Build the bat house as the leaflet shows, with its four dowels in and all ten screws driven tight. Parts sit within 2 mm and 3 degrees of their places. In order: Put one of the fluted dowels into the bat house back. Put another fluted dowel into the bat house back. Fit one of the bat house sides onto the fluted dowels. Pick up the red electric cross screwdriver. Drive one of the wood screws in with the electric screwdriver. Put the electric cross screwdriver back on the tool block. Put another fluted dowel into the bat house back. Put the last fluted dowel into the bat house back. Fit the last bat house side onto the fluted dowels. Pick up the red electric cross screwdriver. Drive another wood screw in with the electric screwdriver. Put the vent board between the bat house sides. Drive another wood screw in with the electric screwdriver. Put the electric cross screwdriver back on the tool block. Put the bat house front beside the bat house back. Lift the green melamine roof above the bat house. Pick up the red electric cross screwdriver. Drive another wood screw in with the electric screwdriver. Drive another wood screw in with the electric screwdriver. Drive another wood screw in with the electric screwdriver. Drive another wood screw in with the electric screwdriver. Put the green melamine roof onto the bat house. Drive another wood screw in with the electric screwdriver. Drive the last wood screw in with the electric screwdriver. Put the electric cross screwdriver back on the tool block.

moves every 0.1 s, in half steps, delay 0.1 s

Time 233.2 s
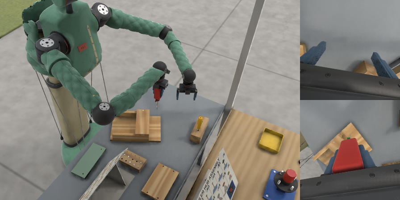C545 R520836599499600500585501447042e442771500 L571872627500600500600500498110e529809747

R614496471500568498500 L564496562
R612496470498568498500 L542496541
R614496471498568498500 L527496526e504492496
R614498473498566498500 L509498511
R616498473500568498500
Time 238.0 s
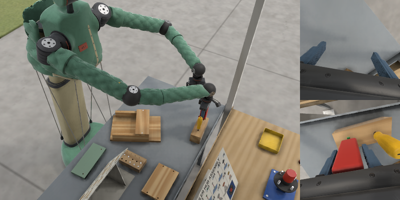C545 R594865583500600499455499411065e473786546 L586873642500600500600500498110e529804755

hold
R496494498
R496482500
R496462500
R496434500
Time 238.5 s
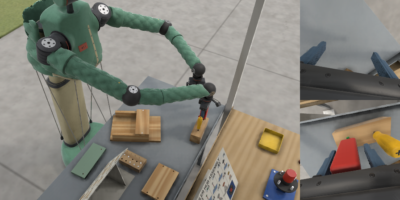C545 R594863583500600499455499411065e473785546 L586873642500600500600500498110e529804755

R496412500
R496404500
R496402502
R498406500
R498414500 L498496500
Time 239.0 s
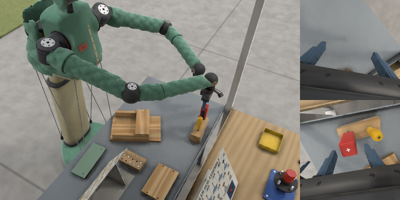C545 R594842583500600499455499410065e473775541 L586872642500600500600500498110e529804755

R496436498
R496458498
R496480500
R496492500
hold
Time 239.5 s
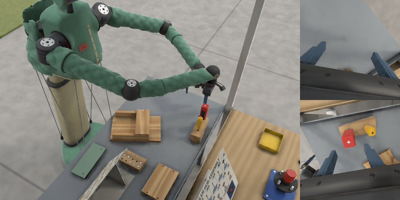C545 R594830583500600499455499411065e473768539 L586872642500600500600500498110e529804755

hold
B500498500
B499491500
B497481500
B496471500
B495461501
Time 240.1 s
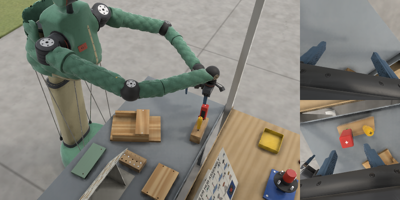C545 R592831581500600499455499411065e470768536 L585873639500600499600500498110e526804752

B495453502
B494445501
B493438500
B491433500
B490432500
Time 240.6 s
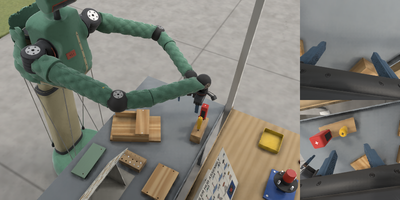C545 R576830560500600499455499411065e455768514 L568872619500600500600500498110e511803731

B490430499
B490430498
B490430499
B490434499
B491438499
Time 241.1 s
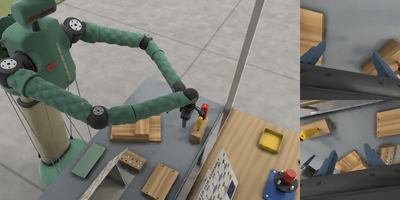C545 R554830531500600499455499410065e434768487 L547872590500600500600500499110e489804703

B492443499
B493450500
B494457500
B496468500
B497477500
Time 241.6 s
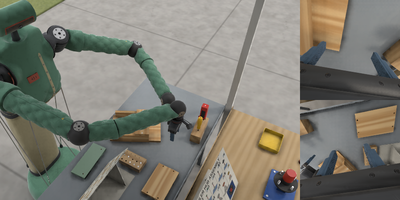C545 R537830508500600499455500411065e417768466 L529872567500600500600500498110e472804681

B498487500
hold
hold
hold
hold
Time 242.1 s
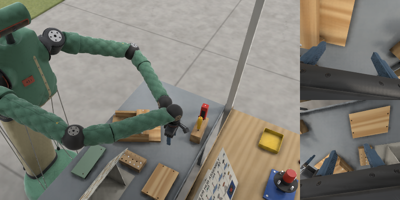C545 R533830503500600499455499411065e413768460 L526873562500600500600500498110e468804675

hold
R492496496 L494494498
R492498498500502500500
R494504494500508500500
R493512486500514500500e509510521
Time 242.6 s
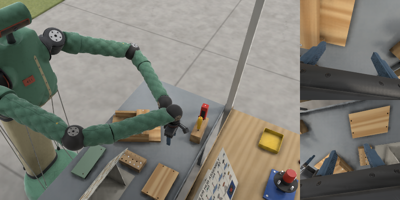C545 R532830503500600499455499411065e412768459 L525872562500600500600500498110e468804675

R490522473500522498500e507508510
R486528463500532498500e500508502
R483534453500540498500e496512498
R479540445500546498500e498510496
R475548440500550498500e492512492
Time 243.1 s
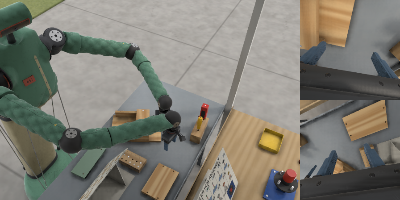C545 R531837496501600499435500424065e409768454 L526872563500600500600500498110e468804675

R470554434500556498500e489512485
R466556432502558500500e487516485
R462560426502562500500e487514483
R458562423500564500500e485516483
R456560423500564500500e485518483
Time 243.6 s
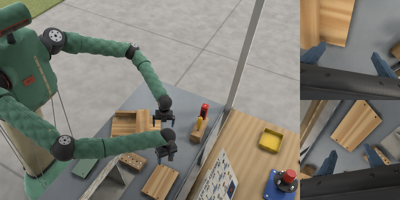C545 R524852479501600499407500464065e403768444 L526872563500600500600500498110e468804675

R452558425502562500500e483518481
R452556429502560500500e483518483
R454550435500554500500e485518487
R455548441500550500500e488520491
R457542447502544500500e488520491
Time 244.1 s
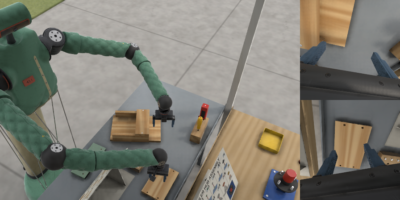C545 R513868460500600499402501518065e395769433 L526872562500600500600500498110e468804676

R463534456502538500500e492520496
R470526464500530500500e498520502
R477516475500522500500e506518508
R485508485500512500500
hold
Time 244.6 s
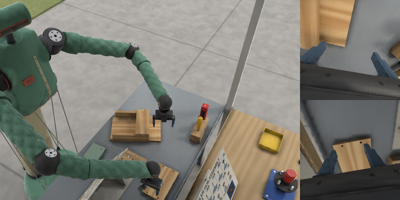C545 R505877449500600500412500548065e390769428 L526872562500600500600500498110e468803676

hold
hold
R498506500500498500505 L501498484500504500460
R496516500 L504500464500508500500
R496530498 L508502432500516500500
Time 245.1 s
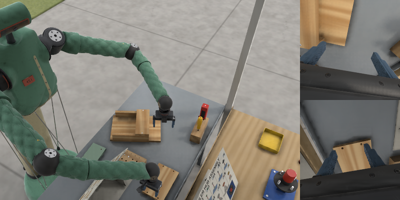C545 R504879448500600500413500549065e389769428 L526873561500600500600500497110e468804675

R498536498 L512504405500522498500
R498532498 L515506385500528498500
R496520500 L517508373500530498500
R496504500 L518508371500532500500
L518506371500532498500
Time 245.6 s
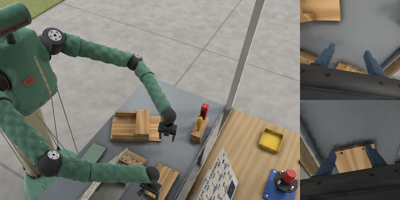C545 R505887448500600500413500549070e390775430 L531875534500600500597500475070e474808651

L517508375500530498500e511496346
R496496500 L517512383500528498500
L513526409500522498500
L505542444500514498500
L503540476
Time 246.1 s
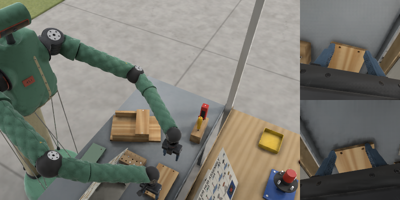C545 R504887448500600500413500549070e390774430 L536881506500600501588501453070e476807619

L498528494498502498500
L498512502
hold
L498498500
hold
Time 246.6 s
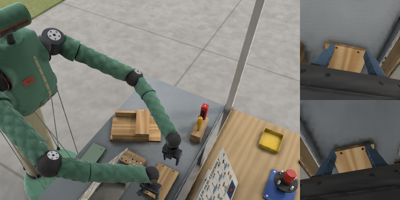C545 R504886448500600500413500549070e390774430 L536886503500600500587500451070e475810614

hold
hold
L496496500
L496494500
hold
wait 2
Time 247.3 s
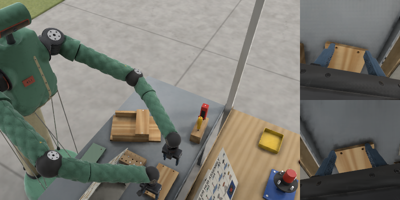C545 R504887448500600500413500549070e390774430 L536886503501600500587499451070e475810614

R498508502 L496510500
R498522502 L496522500
R498536502500500502500 L496536502500500502500
R498544502 L496544502
R498548504 L498548502
R498542500 L498542500
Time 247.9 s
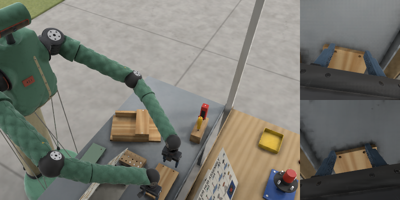C545 R505894449499600500413499549070e392780433 L536894504499600500587500451070e473813612

R498532502 L494530498
R500516506 L490518493
R501506510 L493506490
R503500512 L493498490
R503496510 L493494490
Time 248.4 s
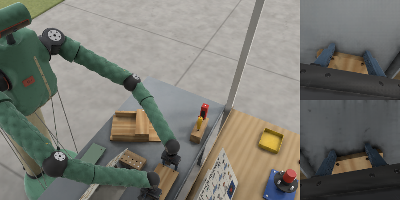C545 R505902450499600500413499549070e393785436 L535902502499600500587500451070e471816609

R503496510 L491496489
R503496512
R503496512
hold
hold
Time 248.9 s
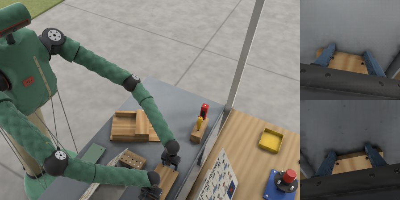C545 R506902450499600499413499549070e394785437 L535902502500600501587500451070e471816609

R503480512 L491480489
R503460512 L491460489
R503432512 L491432487e511474483
R501414514 L489414489
R503404520 L488404497
R504410532502498498500 L485408511498498502500
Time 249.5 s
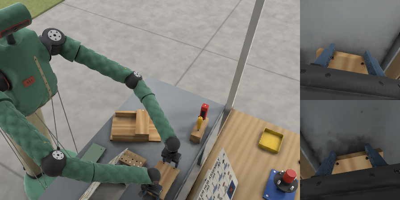C545 R506892450499600499413499549070e392778433 L535892502500600501587500451070e474812612

R505432556502496498500 L484434537498496502500
R507458579502494500500e528492534 L480460563498494502500
R508474595502492500500e537498544 L479476579498492502500
R508476597502490498500e536504542 L479480583498490502500
R506480599504490498500 L477482583498490502500
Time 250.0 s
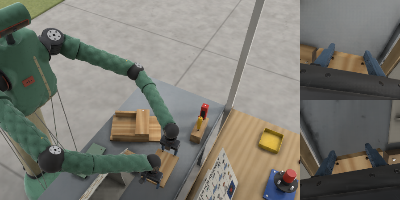C545 R506878462499600498411500545070e394768433 L533878516501600501589500455070e476808629

R506480597504490498500 L475480581498492502500
R504480596502490498500 L475480581498492502500
R504478596502490498500 L475480579498492502500e492492568
R506478599502490500500 L477480581498492502500
R506480599504492500500 L477482579498492502500
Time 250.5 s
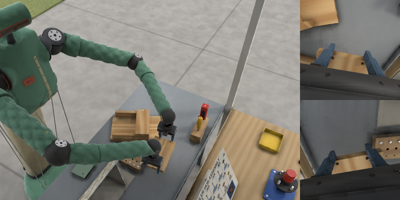C545 R507874486499600498407500536070e401765441 L529874542501600501593500464070e473805658

R504482598504492498500 L477484579498492502500
R502480596504490498500 L473482577498492502500
R494478596502490498500 L467480576498490502500
R485478593502490498500 L458480574496490500500
R473480591502490498500 L444478571496490500500
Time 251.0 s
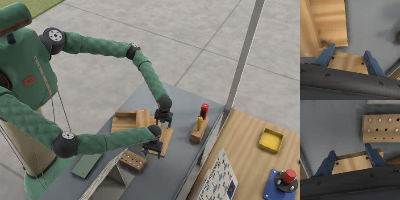C545 R507871505499600498404499529070e406764447 L525871563500600501596500471070e469802676

R461480584504490500500e518498529 L434478562498490502500
R450480575504490500500 L423480554498492502500
R444480567504490500500 L417482545498492502500
R436480564504490500500 L411482541498490502500e475478555
R436480562504492500500 L412480539498492502500
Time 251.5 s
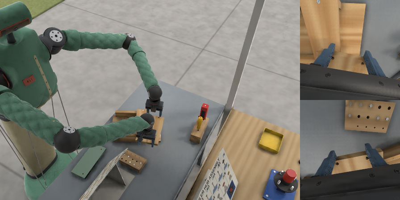C545 R496867522499600498402500520070e407759449 L509867581500600501598500480070e460796696

R434480562504492498500 L410480539496492500500
R432480562504490498500 L408482539496492500500
R432480562504490500500 L408482539496492502500
R434482564502490500500 L410480539498492502500
R434482564502490500500 L412482539498492502500
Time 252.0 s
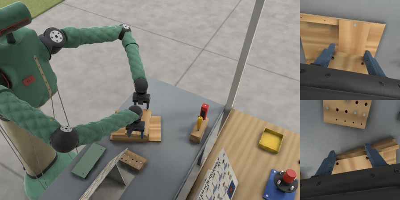C545 R480864534500600498401500512070e406755447 L488864594501600501599500488070e451788713

R434480562504492500500e511498517 L414482535498492502500
R432482562504490500500e511496517 L412482537496492502500
R436488560504490500500e511502517 L416488533496492502500
R445516555 L428516528496494502500
R461544542504496500500 L449544513496496500500
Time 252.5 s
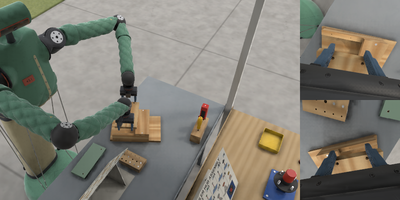C545 R464861546500600498400500504070e407751448 L466861606500600501600500496070e441777726

R478566527 L472566500
R491570518 L489570489
R497556514504500500500 L495554486
R497534514 L495532486
R495510516e507518514 L493512488
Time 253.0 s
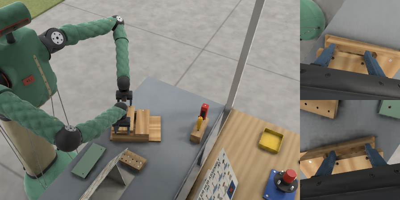C545 R459877550499600498400499502070e408762451 L460877610500600501600500498070e439781727

Re509510517
R495492516 L495494488496500500500
hold
L497494486
hold
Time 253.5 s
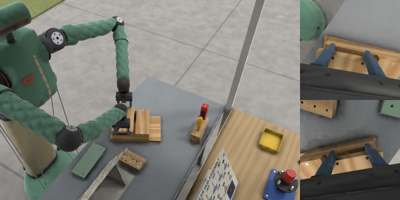C545 R459879550499600498400499502070e409762452 L460879610500600501600500498070e439782726

R499500514 L497498486
R499506514 L499506486
R499510514 L499510486
R499510514 L499510486
R497510516 L499510488
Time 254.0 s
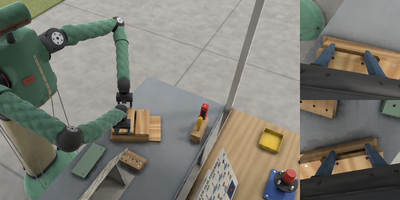C545 R459881550499600498400499502070e409764453 L460881610500600501600500498070e439783726

R497510516 L497510488
R495508514 L497508486
R495506514 L495506486
R497502514 L495502486
R497498514
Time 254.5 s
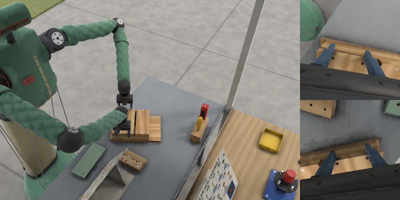C545 R459885550499600498400499502070e409766453 L461885610500600501600500498070e439785725

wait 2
R497494516 L497494488
R497492516 L497492488
L497490488
R495492516 L495492488
R495496516 L495496488
